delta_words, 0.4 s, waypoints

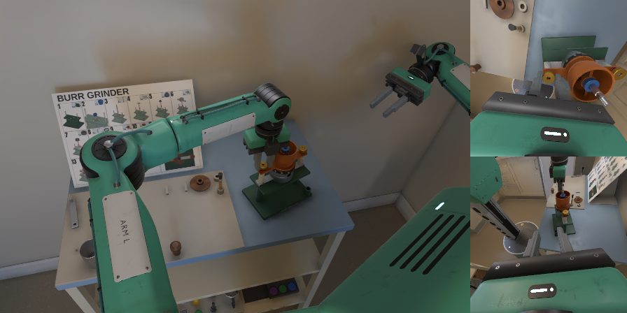R 416 538 728, -75 47 -46, -52 -1 85, 36. L 96 657 620, 0 100 1, 95 0 32, 25. Base. Camera 841, 2 71 70, 100 -3 0

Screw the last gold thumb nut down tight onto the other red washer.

R right 0 tipaway 0 L left 1 down 1 cw 51 close 23 B500500500
